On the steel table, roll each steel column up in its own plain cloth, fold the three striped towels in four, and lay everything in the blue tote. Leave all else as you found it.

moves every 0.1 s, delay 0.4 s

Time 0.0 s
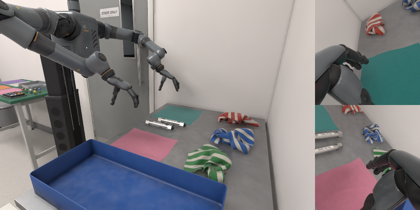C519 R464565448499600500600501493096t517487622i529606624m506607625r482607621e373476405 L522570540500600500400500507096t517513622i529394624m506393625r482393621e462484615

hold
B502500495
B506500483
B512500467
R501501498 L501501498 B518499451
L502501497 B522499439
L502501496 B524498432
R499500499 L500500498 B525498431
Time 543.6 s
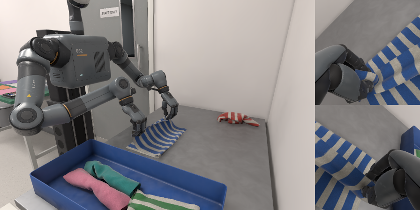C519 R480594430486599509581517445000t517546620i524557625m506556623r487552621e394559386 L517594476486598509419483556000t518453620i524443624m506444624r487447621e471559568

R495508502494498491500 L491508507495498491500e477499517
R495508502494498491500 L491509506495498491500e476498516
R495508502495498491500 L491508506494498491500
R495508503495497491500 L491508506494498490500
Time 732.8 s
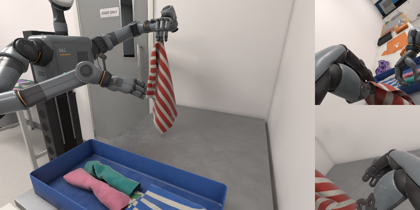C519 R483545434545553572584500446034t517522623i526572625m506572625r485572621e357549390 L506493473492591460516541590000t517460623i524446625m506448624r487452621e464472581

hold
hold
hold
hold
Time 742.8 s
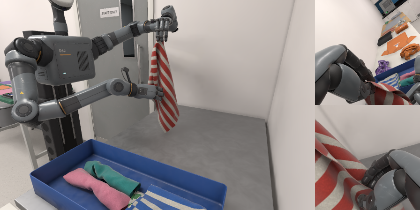C519 R502557465539538584591500458013t518535622i525563624m506566624r486563621e379562409 L506493473492591460516541590000t517460623i524445625m506448624r487452621e464472581

Rt500494502i500503501
hold
Rt500501500
hold
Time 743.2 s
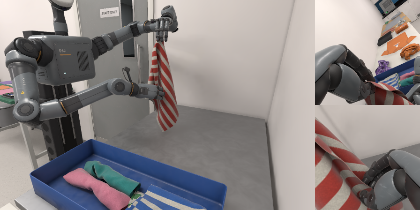C519 R503557466538538584591500459017t517531623i525564624m506565624r486565621e379562409 L506493473492591460516541590000t517460623i524445625m506448624r487452621e464472581

hold
hold
hold
hold
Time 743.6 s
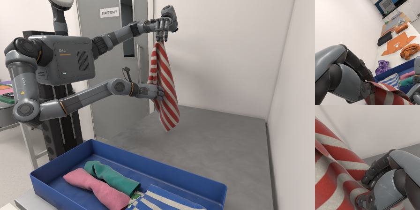C519 R503557466538538584591500458022t517528624i525566625m506565624r486566621e379562409 L506493473492591460516541590000t517460623i524445625m506448624r487452621e464472581

hold
hold
hold
hold
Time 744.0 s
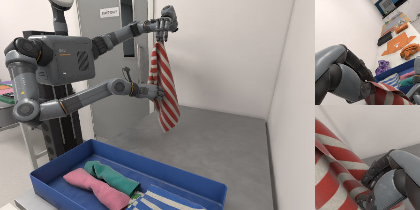C519 R503557466538538584591500458021t517528624i525566625m506565624r486566621e379562409 L506493473492591460516541590000t517460623i524445625m506448624r487452621e464472581

hold
hold
hold
hold
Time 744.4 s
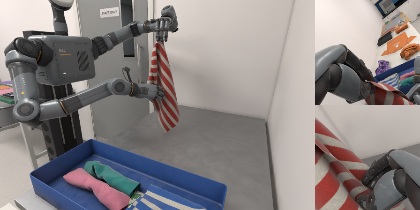C519 R503557466538538584591500458021t517528624i525566625m506565624r486566621e379562409 L506493473492591460516541590000t517460623i524445625m506448624r487452621e464472581

hold
hold
hold
Rt500502500i500497500m500498500r500498500
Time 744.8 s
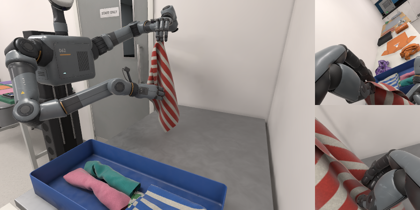C519 R503557466538538584591500458021t517528624i525566625m506565624r486566621e379562409 L506493473492591460516541590000t517460623i524445625m506448624r487452621e464472581

Rt500507499i500496499m500499500r501494500
Rt501513497i499492498m500497499
Rt501515496i499492498m500496499r500495500
Rt500497501i500500501m500498501r500501500
R500500500t500497501i500501501m500500501r500498500
Rt500503499i500498499m500498499r500497500
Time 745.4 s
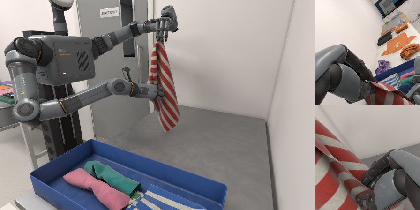C519 R503557466538538584591500458012t517534623i525562624m506564624r486561621e379562409 L506493473492591460516541590000t517460623i524445625m506448624r487452621e464472581

Rt501513496i499493497m500496498
R501500500t499498501i500499500m500497500r500500499
Rt500496502i500502501m500501501r500498500
Rt501503499i500497499m500499500r500498500
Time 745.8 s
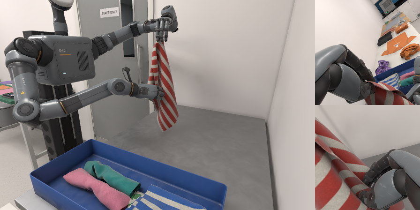C519 R503557466538538584591500458006t517537622i525559624m506562624r486559621e379562409 L506493473492591460516541590000t517460623i524445625m506448624r487452621e464472581

Rt502515494i499491497m500496498r500497500
Rt502516493i499491497m500495498
Rt501513495
hold
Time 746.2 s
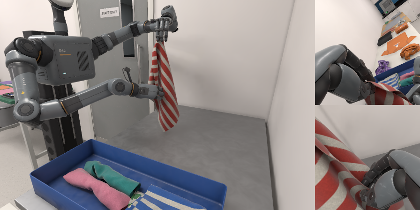C519 R504557466538538584591500458004t517539623i525558624m506560624r487557621e380562409 L506493473492591460516541590000t517460623i524445625m506448624r487452621e464472581

Ri499492497r500499500
Ri499491497m500497499
R500500500r500499500
Rt502512495
